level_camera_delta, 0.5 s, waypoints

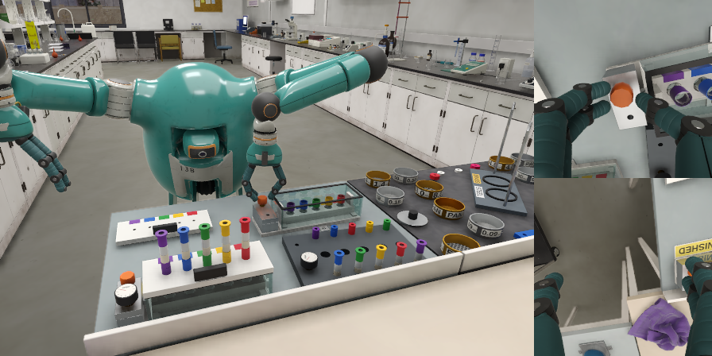R -455 290 603, 0 100 -1, 99 0 15, 126, tips 0 -75 146, 12 74 147, -12 74 147. L -8 439 859, -3 100 0, 100 3 1, 26, tips 0 22 145, 12 -21 146, -12 -21 146. Camera 527, 0 41 91, 100 -1 0

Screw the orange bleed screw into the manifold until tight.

R500500500 L500501500500514500486t500493500i500507500m500506500
